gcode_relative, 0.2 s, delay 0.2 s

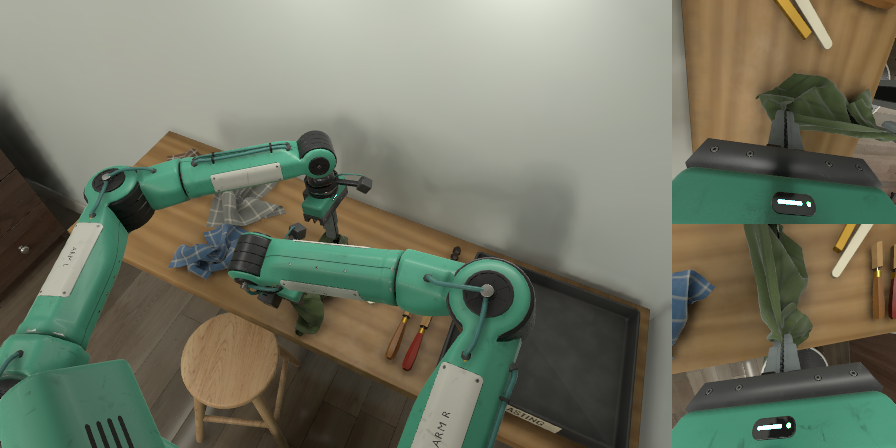R 487 78 94, 27 -12 -96, 1 -99 13, 3. L 666 81 95, -9 -20 -98, -100 2 8, 2. Base. Camera 133 -191 927, 53 26 -80, 44 -90 0

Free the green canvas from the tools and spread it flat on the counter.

T1 G91 G1 X-0.1 Y19.9 Z-11.7 A-1.0 B-0.3 C0.0 S0.0
T2 G91 G1 X0.1 Y20.4 Z-12.4 A-2.1 B0.0 C0.0 S0.0
